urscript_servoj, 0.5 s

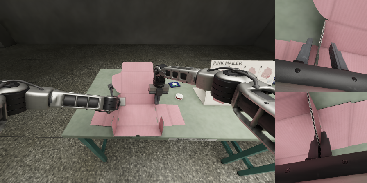R joints 80 14 -102 51 -80 84 -144, 520 -122 63, -23 0 -97, 0 -100 0, 2. L joints 77 32 -111 100 -158 62 -81, 537 122 58, 71 0 -71, 0 -100 0, 38. Torso joints 449. Base. Head 0 43. Camera 122 0 528, 73 0 -68, 0 -100 0
servoj([1.3998, 0.2408, -1.7760, 0.8838, -1.4011, 1.4676, -2.5182]) # right
rq_move(250) # right
servoj([1.3359, 0.5600, -1.9449, 1.7489, -2.7651, 1.0789, -1.4200]) # left
rq_move(166) # left
set_torso([0.449])
set_base([0.000, 0.000, 0.0000])
set_head([0.0002, 0.7512])

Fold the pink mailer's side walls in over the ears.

servoj([1.3893, 0.2359, -1.7778, 0.8702, -1.4006, 1.4623, -2.5287]) # right
rq_move(254) # right
servoj([1.3745, 0.6716, -1.9440, 2.1207, -2.5719, 1.2854, -1.4058]) # left
rq_move(185) # left
set_head([0.0013, 0.7492])
